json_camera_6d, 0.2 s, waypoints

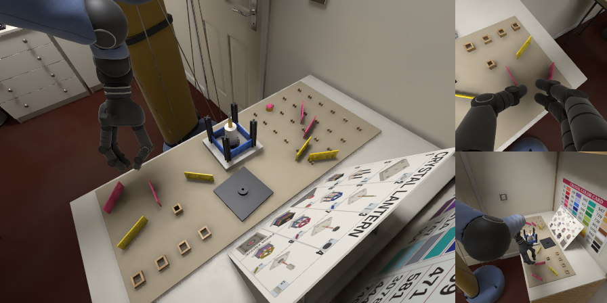R -271 31 596, -2 92 38, -100 -5 5, 13, tips 0 -19 176, 15 17 178, -15 17 178. Base. Camera 1472, -7 -61 -79
{"arm": {"position": [-0.271, 0.031, 0.596], "rotation": [-0.063, 0.381, -0.922, -0.998, -0.047, 0.049], "gripper": 0.013, "thumb": [0.000, -0.019, 0.176], "index": [0.015, 0.017, 0.178], "middle": [-0.015, 0.017, 0.178]}, "base": [0.000, 0.000, 0.000]}

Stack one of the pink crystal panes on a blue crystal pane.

{"arm": {"position": [-0.314, 0.061, 0.598], "rotation": [-0.168, 0.361, -0.917, -0.982, -0.144, 0.123], "gripper": 0.013, "thumb": [0.000, -0.019, 0.176], "index": [0.015, 0.017, 0.178], "middle": [-0.015, 0.016, 0.178]}, "base": [0.000, 0.000, 0.000]}
